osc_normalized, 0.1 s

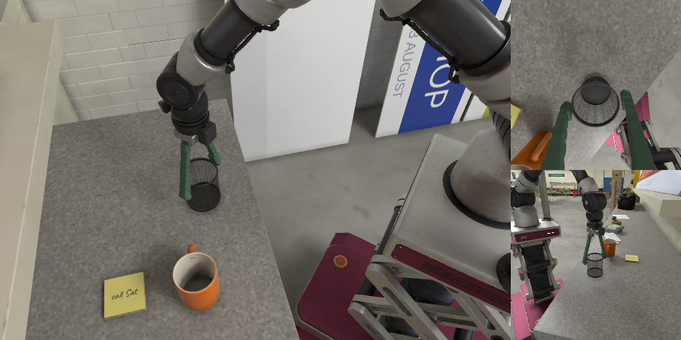R 564 204 861, 0 0 -100, 0 -100 0, 96. Camera 193 591 1516, 33 -55 -77, -86 -52 0

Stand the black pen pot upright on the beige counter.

[0.001, 0.002, 0.003, 0.000, 0.004, -0.001, -0.71]
